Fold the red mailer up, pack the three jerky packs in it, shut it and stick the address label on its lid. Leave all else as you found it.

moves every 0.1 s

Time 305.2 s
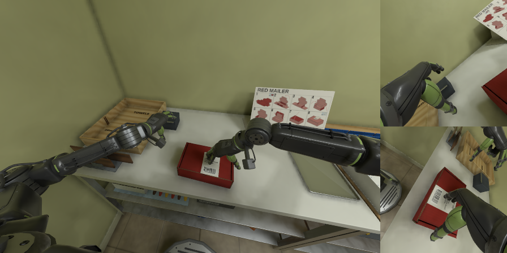C541 R535617325521598501408519535096t515487623i521605625m504607625r488607622l472604603e613555280 L473602365521585548465553422096t515512623i524394624m507394625r490460566l479461559e388585286

R496501481
R497506487
R499509494
R500511497
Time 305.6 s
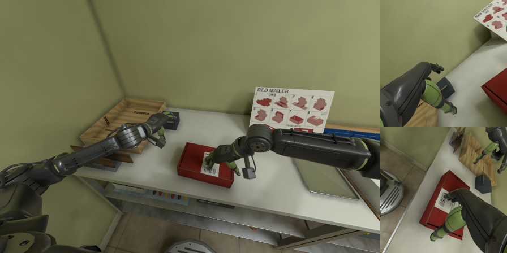C541 R534619320521598501408519535096t515487623i521605625m504606625r488607622l472604603e613555279 L474602365521585548465553422096t515512623i524394624m507394625r490460566l479461559e388585286

R500510498
R500506498
R501504498
Rm500502501
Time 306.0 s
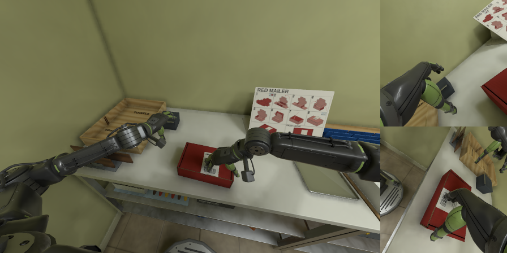C541 R534621320520598502408518535096t515487623i521605625m503605625r488607622l472604603e614556279 L474602365521585548465553422096t515512623i524394624m507394625r490460566l479461559e388585286

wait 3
Rm501503500
Rm501504500
R501500498
R501489498
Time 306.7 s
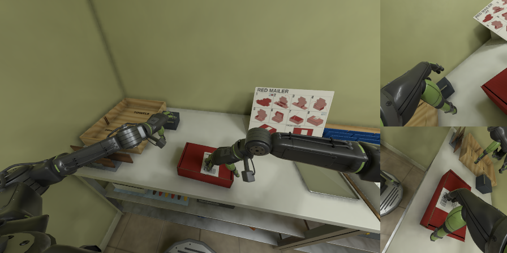C541 R534621320519598502408517535096t515487623i521605625m504606625r488607622l472604603e614556279 L474602366521585548465553422096t515512623i524394624m507394625r490460566l479461559e388585286

R507479501499502500500m501504500
R524476507501507504500m500499500
R541479512502512507500
R549480514502514509500e527497461
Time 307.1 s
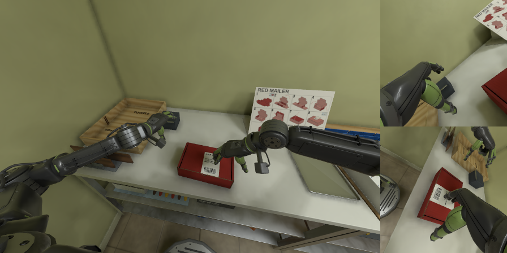C541 R543612323514599501411512544096t515487623i521605625m505607625r488607622l472604603e621554270 L474602365521585548466553422096t515512623i524394624m507394625r490460566l479461559e388585286

R550480514503514510500e523498462
R549480514503514509500e518499464
R548480515503514509500 Le500498502
R546481515502514509500
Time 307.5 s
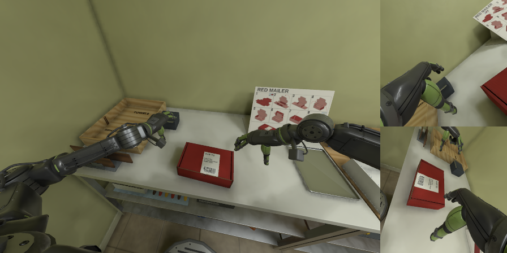C541 R564604330500600504422498562096t515487623i521605625m504607625r488607622l472604603e629553254 L473602365521585548465553422096t515512623i524394624m507394625r490460566l479461559e388584286

R541482513502512508500
R523491506501507504500
R507497501
hold
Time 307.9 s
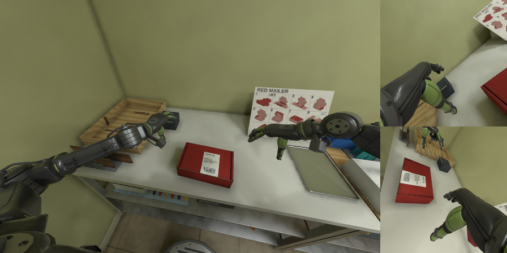C541 R575600334493600506430491571096t515487623i521605625m504607625r488607622l472604603e631554249 L473602365521585548465553422096t515512623i524394624m507394625r490460566l479461559e387584287

hold
hold
hold
hold
R500499500
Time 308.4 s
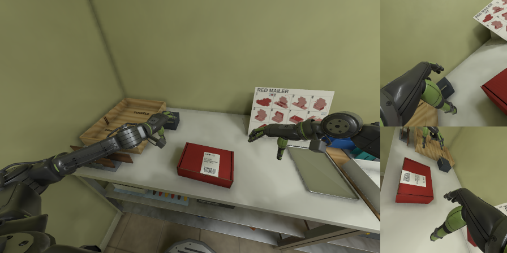C541 R575600334494600506430491571096t515487623i521605625m504607625r488607622l472604603e631554249 L473602365521585548465553422096t515512623i524394624m507394625r490460566l479461559e387584287

hold
hold
hold
hold
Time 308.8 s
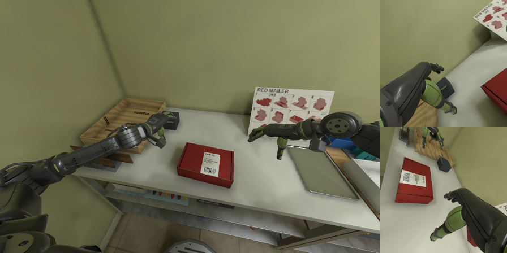C541 R575600334494600506430491571096t515487623i521605625m504607625r488607622l472604603e631554249 L473602365521585548465553422096t515512623i524394624m507394625r490460566l479461559e388584286

hold
hold
hold
hold
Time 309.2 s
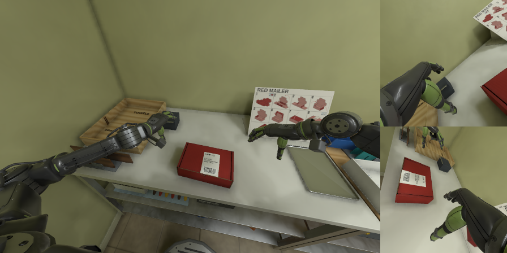C541 R575600334494600506430491571096t515487623i521605625m504607625r488607622l472604603e631554249 L473602365521585548465553422096t515512623i524394624m507394625r490460566l479461559e388584287

hold
hold
hold
hold
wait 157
done
